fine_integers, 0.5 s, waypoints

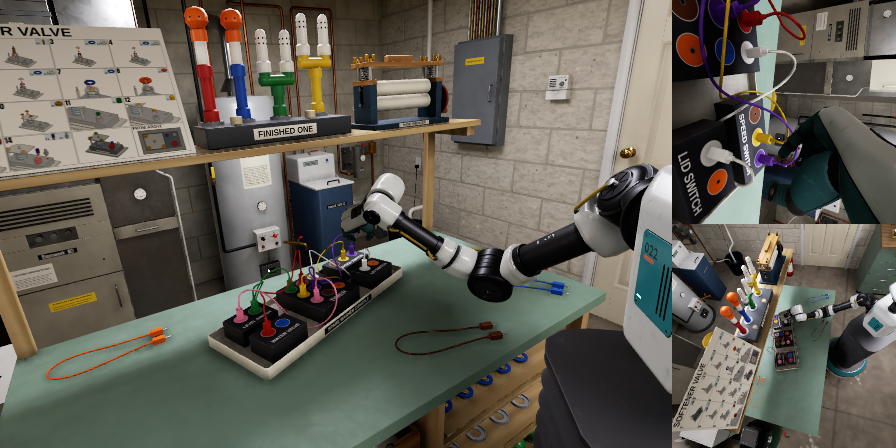R 548 -528 146, -6 -64 -76, 100 2 -9, 16, tips 15 25 124, 15 68 126, 7 44 74, -10 40 66, -22 40 59. Base. Camera 357 489 547, 24 -92 -32, -97 -23 -6
54815,-52751,14565,17944,18897,-7441,1585,1524,2492,12425,1546,6800,12557,650,4352,7419,-994,4022,6588,-2171,3958,5932,0,0,0

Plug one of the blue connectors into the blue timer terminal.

46225,-46123,12025,11956,25213,-7874,1578,1532,2444,12407,1534,6821,12574,616,4374,7376,-995,4023,6589,-2155,3958,5944,-7,-9,4
